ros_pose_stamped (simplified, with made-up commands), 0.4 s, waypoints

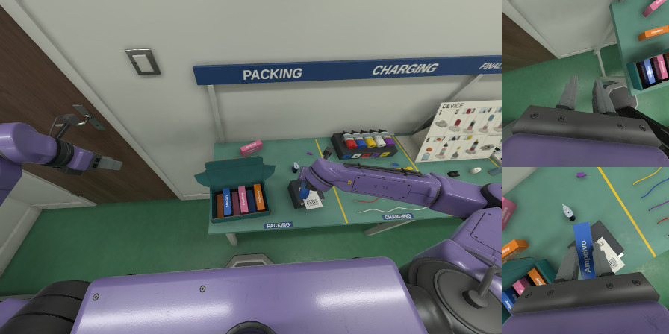R 426 -250 168, 42 -18 -89, -38 -92 0, 29. L 447 417 304, 39 -17 -91, -42 -91 0, 30. Base. Camera 120 -5 742, 54 -3 -84, -6 -100 0
right_pose: {position: {x: 0.4255, y: -0.2500, z: 0.1683}, orientation: {x: 0.953, y: -0.190, z: 0.232, w: 0.047}}
right_gripper: {position: 0.0291}
left_pose: {position: {x: 0.4465, y: 0.4172, z: 0.3036}, orientation: {x: 0.953, y: -0.211, z: 0.212, w: 0.045}}
left_gripper: {position: 0.0298}
base: {forward: 0.0000, left: 0.0000, turn_left: 0.000}

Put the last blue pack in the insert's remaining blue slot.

right_pose: {position: {x: 0.4054, y: -0.0714, z: 0.1372}, orientation: {x: 0.972, y: 0.006, z: 0.235, w: -0.001}}
right_gripper: {position: 0.0252}
left_pose: {position: {x: 0.4468, y: 0.4175, z: 0.3032}, orientation: {x: 0.953, y: -0.211, z: 0.212, w: 0.045}}
base: {forward: -0.0001, left: 0.0000, turn_left: 0.000}
